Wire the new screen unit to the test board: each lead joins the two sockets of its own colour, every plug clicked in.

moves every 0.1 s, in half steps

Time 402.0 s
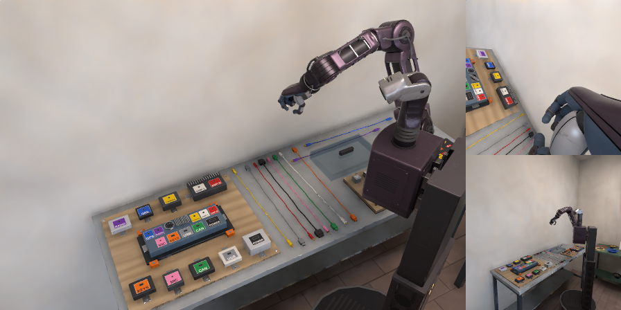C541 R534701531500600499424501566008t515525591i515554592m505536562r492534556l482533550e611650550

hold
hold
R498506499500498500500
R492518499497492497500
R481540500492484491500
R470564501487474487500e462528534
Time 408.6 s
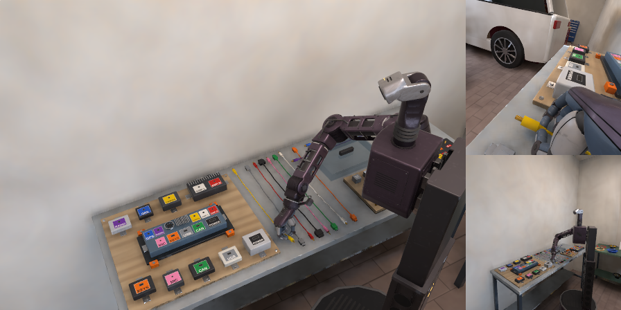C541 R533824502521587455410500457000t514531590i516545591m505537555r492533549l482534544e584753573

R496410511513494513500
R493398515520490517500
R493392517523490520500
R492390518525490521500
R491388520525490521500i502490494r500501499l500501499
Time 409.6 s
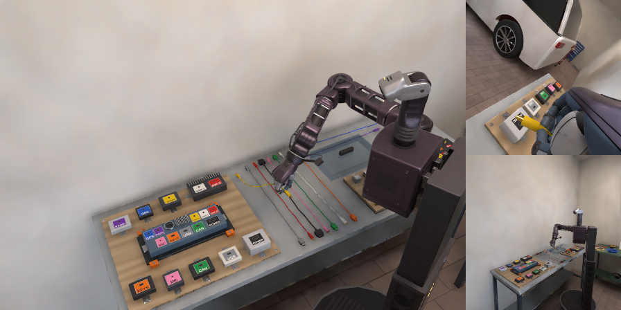C541 R528769513493600494420491440000t514531590i516544591m505538553r492535547l482536543e585716584

R489390520525490521500e516400495
R491390520525488521500e523400493
R491388520524488523500e528408490
R491388520526488523500
R491390520526490523500
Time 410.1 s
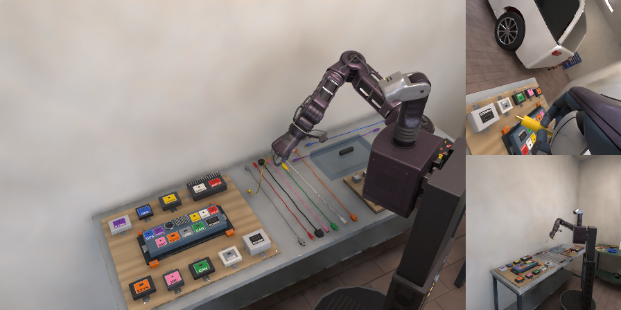C541 R525742519474596514428490431000t514531590i516544591m505538553r492535547l482536543e591693582

R491392520525490521500
R489390520525490521500
R491390516522492517500
R494388513517494514500e531448483
R496388507510496509500e527454481
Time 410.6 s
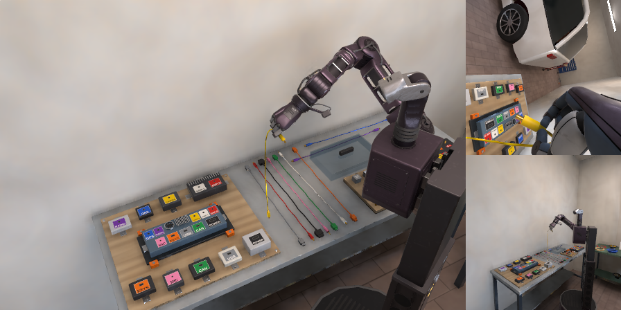C541 R522714524459587527435493425000t514531590i516544591m505538553r492535547l482536543e599679579

R499392502e519462481
R501406498e511470480
R499426497e506478483
R498458499
R498484499
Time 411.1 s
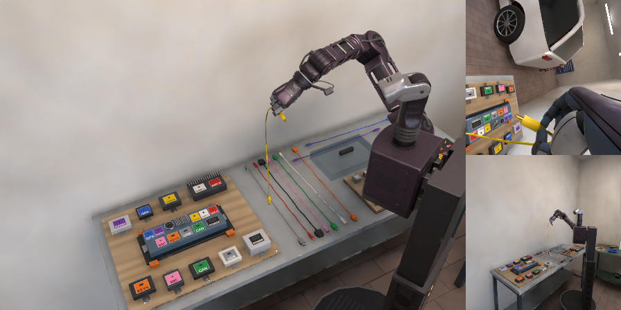C541 R522696524458586528435493424000t514531590i516544591m505538553r492535547l482536543e602672575

hold
hold
hold
hold
hold
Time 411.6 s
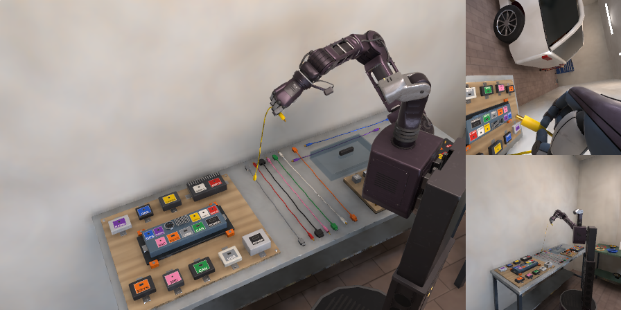C541 R522696524458586528435493424000t514531590i516544591m505538553r492535547l482536543e602672575

hold
R501502498
hold
hold
hold
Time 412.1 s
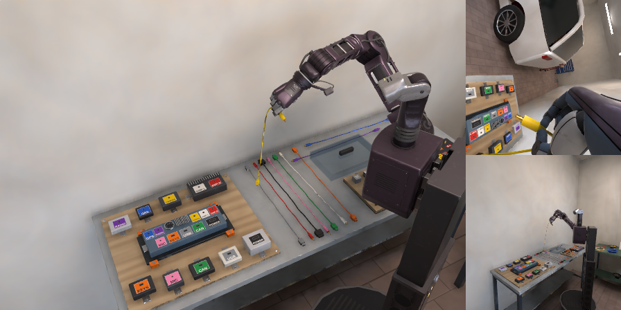C541 R522696524458586528435493424000t514531590i516544591m505538553r492535547l482536543e602672575

hold
hold
hold
hold
B501502501
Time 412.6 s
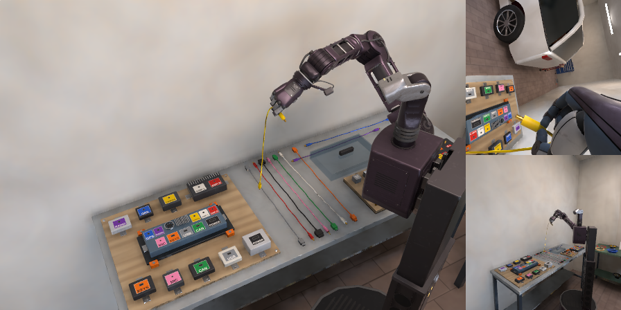C541 R522696524458586528435493424000t514531590i516544591m505538553r492535547l482536543e602672575

B505507504
B511514509
B516521514
R490504497 B521527519
B525533523
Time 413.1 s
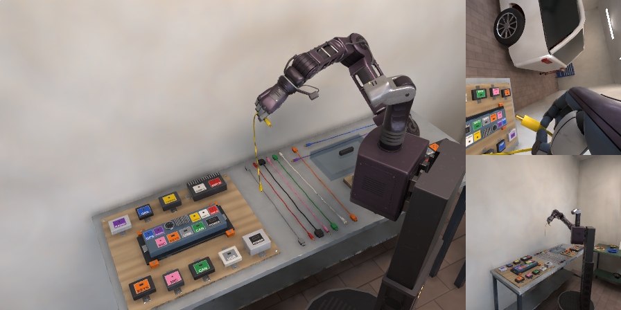C541 R508696516456586526439493421000t514531590i516544591m505538553r492535547l482536543e588672572

B530539526
B533544529
B535548532
B537551534
B540554536
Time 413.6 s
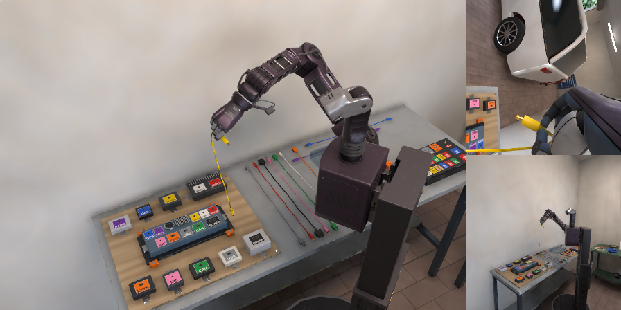C541 R474696495454586520449493414000t514531590i516544591m505538553r492535547l482536543e548672560

B541556537
B541557538
B541557538
B541556537
B540554536
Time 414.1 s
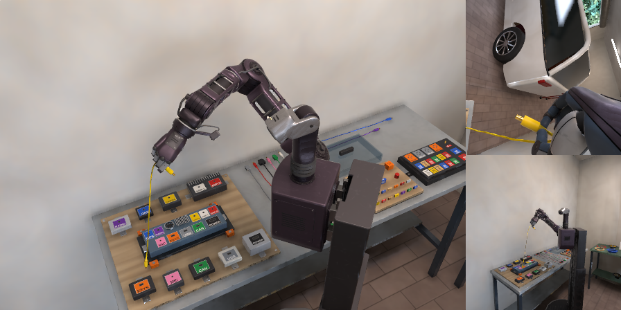C541 R436696464451586514461493408000t514531590i516544591m505538553r492535547l482536543e501672539

B538551534
B535547532
B532544529
B528539526
B525533522
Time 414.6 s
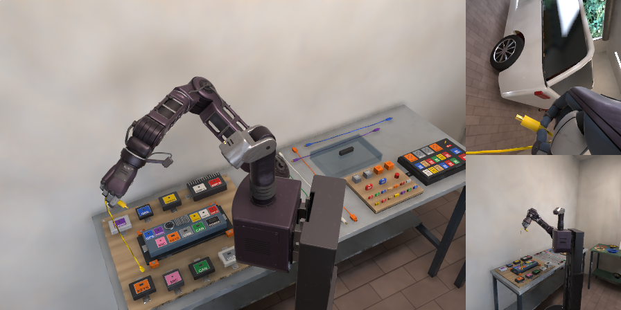C541 R411696436450586508472493404000t514531590i516544591m505538553r492535547l482536543e465672517

B521527518
B516521514
B511514510
B506507505
hold
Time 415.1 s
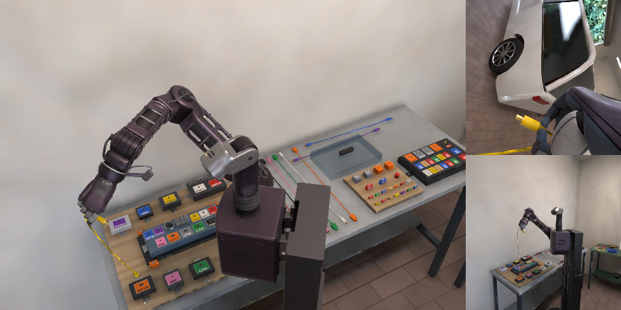C541 R402696425450586506476493403000t514531590i516544591m505538553r492535547l482536543e451672507

hold
hold
hold
hold
hold
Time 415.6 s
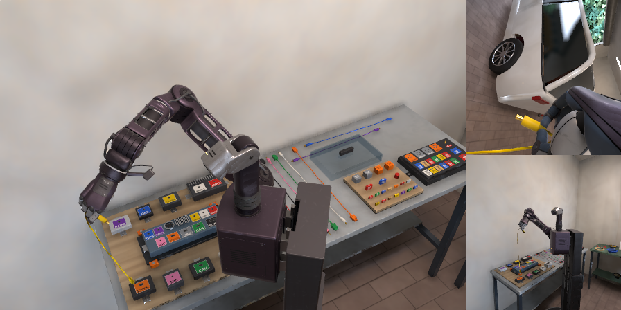C541 R402696426450586506476493403000t514531590i516544591m505538553r492535547l482536543e451672507

hold
hold
R493496523500506500500
R483492547500514500500
R474486574500520500500
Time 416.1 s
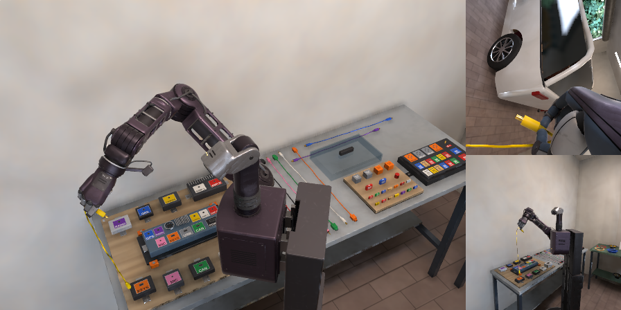C541 R401695430450586508472493404000t514531590i516544591m505538553r492535547l482536543e452672509

R470484587500524500500
R467482595500526500500
R467482595500526500500e530504537
R468482593502526501500
R470482593502526501500
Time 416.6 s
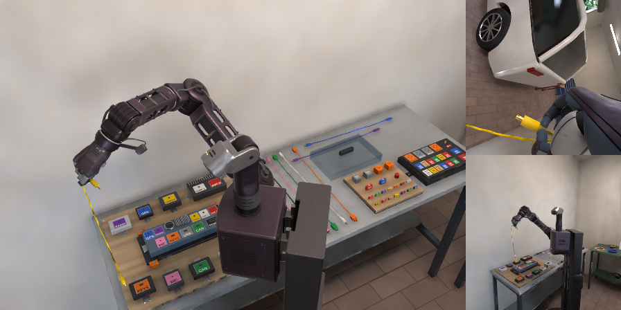C541 R393691455453586519450493413000t514531590i516544591m505538553r492535547l482536543e458674518

R468480593502526501500
R469482591500526500500
R474486576500522500500
R479490558500516500500
R488494532502510501500e508496502
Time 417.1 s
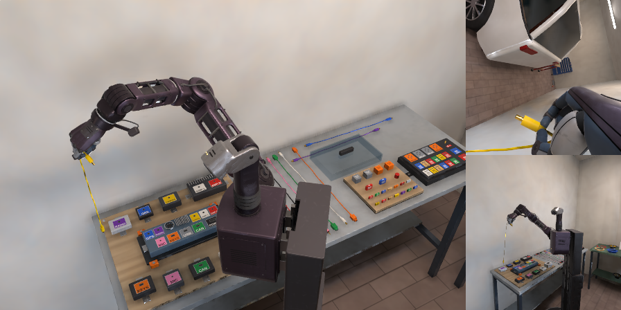C541 R386687475458587527436493424000t514531590i516544591m505538553r492535547l482536543e462676523

hold
hold
R501500496
hold
hold
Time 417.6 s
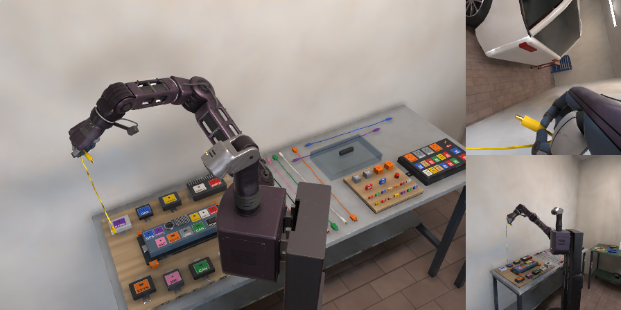C541 R386687475458586528435493424000t514531590i516544591m505538553r492535547l482536543e462676523

hold
hold
R501500496
hold
hold
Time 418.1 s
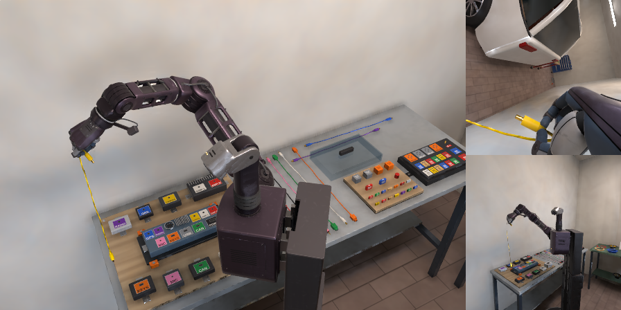C541 R386687475458586528435493424000t514531590i516544591m505538553r492535547l482536543e462676523

R501500498
hold
hold
hold
hold
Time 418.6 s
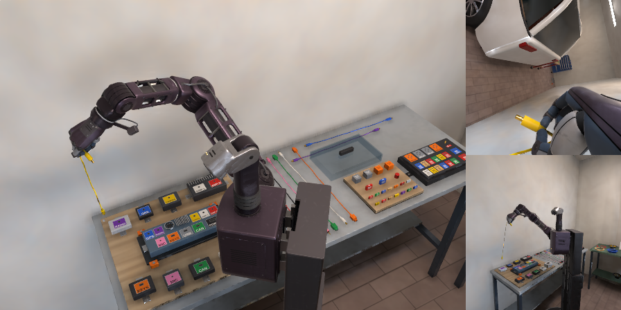C541 R386687475458586528435493424000t514531590i516544591m505538553r492535547l482536543e462676523

hold
hold
hold
hold
hold
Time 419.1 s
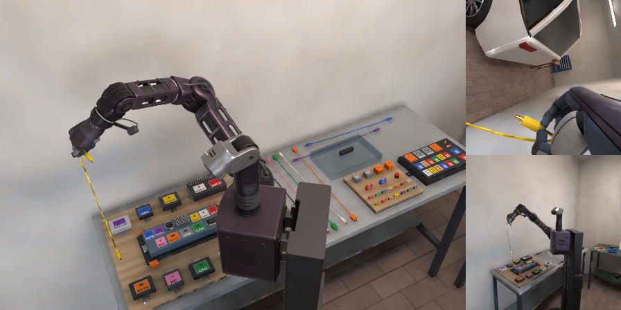C541 R386687475458586528435493424000t514531590i516544591m505538553r492535547l482536543e462676523

hold
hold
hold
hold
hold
